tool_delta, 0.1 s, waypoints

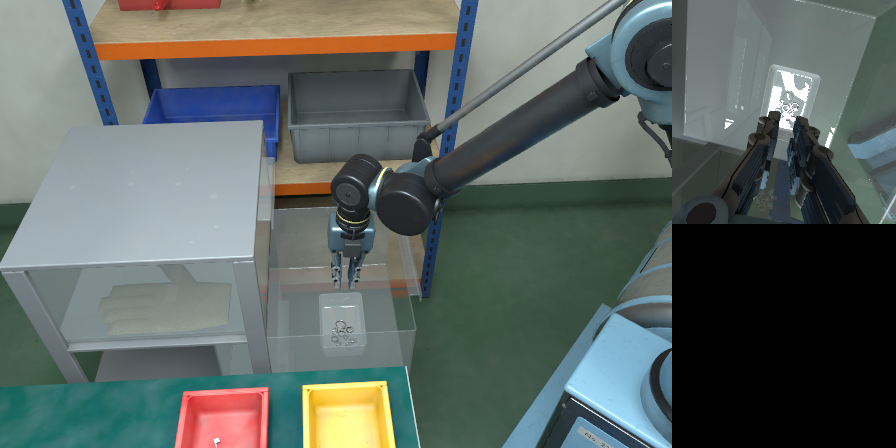R 14 875 787, -9 100 2, 100 8 5, 17. Camera 1513, 0 68 73, 100 1 0

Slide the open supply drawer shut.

R509525440501500500483
